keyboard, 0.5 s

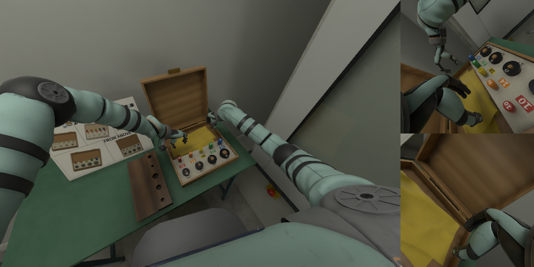R 65 558 535, 0 100 0, -49 0 87, 42, tips 13 12 104, 18 66 106, 4 67 105. L -102 549 394, 0 100 0, -80 0 -60, 43, tips 13 -11 105, 17 -67 106, 3 -67 105. Base. Head -14 49. Camera 657, 0 76 65, 100 0 0

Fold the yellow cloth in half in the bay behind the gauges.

R> f9 s1 q12 L> a7 f14 w11 q19 z7 thumb 0 2 0 index 0 -1 0 middle 0 -1 0
